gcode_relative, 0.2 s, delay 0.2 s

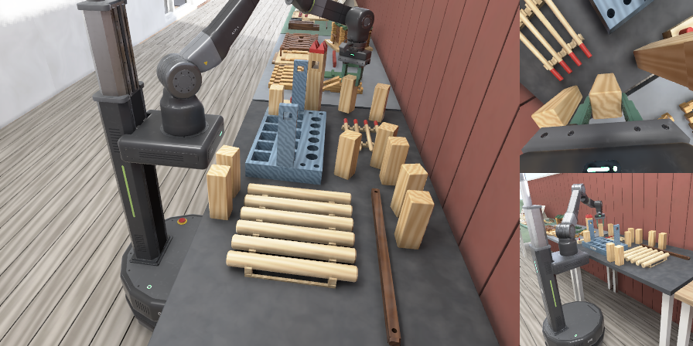R 628 338 961, 0 0 -100, -86 51 0, 49. Base. Camera 487 -1086 1454, -12 82 -56, 99 15 1

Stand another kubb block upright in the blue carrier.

G91 G1 X-13.3 Y-27.9 Z26.4 A0.0 B-0.1 C2.6 S39.5
